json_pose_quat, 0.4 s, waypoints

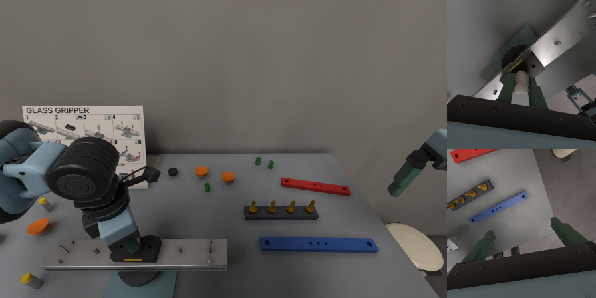R 402 -383 263, 0 1 -100, -21 -98 -1, 110. L 379 196 142, -1 0 -100, -81 -59 1, 26. Base. Camera 188 0 532, 79 0 -61, 0 -100 0
{"right": {"position": [0.402, -0.383, 0.263], "rotation": [0.005, -0.994, 0.106, -0.001], "gripper": 0.110}, "left": {"position": [0.379, 0.196, 0.142], "rotation": [0.001, 0.892, -0.451, -0.004], "gripper": 0.026}, "base": [0.000, 0.000, 0.000]}

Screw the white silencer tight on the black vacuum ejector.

{"right": {"position": [0.402, -0.384, 0.263]}, "left": {"position": [0.378, 0.196, 0.141], "rotation": [0.002, 0.625, -0.780, 0.000], "gripper": 0.000}}
